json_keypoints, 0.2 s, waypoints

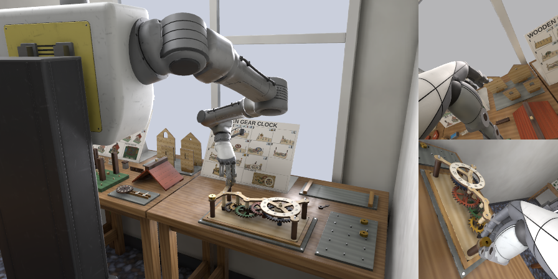R 540 -209 96, 0 0 -100, -91 -42 0, 17, tips 16 34 135, 26 67 135, 7 68 135, -11 44 71. L 649 203 370, 0 0 -100, -100 0 0, 104, tips 9 10 133, 25 -112 135, 7 -113 135, -11 -113 131. Base. Camera -565 -525 607, 90 32 -29, 33 -94 -2
{"right": {"points": [540.1, -209.4, 216.2, 556.8, -201.4, 96.2, 522.9, -217.1, 96.2], "thumb": [15.8, 33.8, 134.6], "index": [26.0, 67.0, 135.4], "middle": [6.8, 67.7, 135.2], "ring": [-10.7, 43.5, 70.5]}, "left": {"points": [649.3, 202.7, 489.5, 587.2, 202.7, 369.7, 710.9, 202.8, 369.4], "thumb": [8.8, 9.9, 133.1], "index": [24.9, -112.5, 134.8], "middle": [6.5, -112.5, 135.3], "ring": [-11.4, -113.2, 131.3]}, "base": [0.0, 0.0, 0.000]}

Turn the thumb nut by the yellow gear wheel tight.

{"right": {"points": [540.3, -209.5, 216.3, 549.5, -205.6, 96.3, 530.3, -213.2, 96.3], "thumb": [17.8, 54.8, 127.6], "index": [24.1, 57.2, 132.5], "middle": [6.1, 58.0, 131.4], "ring": [-10.7, 43.5, 68.0]}, "left": {"points": [649.3, 202.6, 489.6, 587.2, 202.5, 369.7, 710.9, 202.6, 369.5]}}
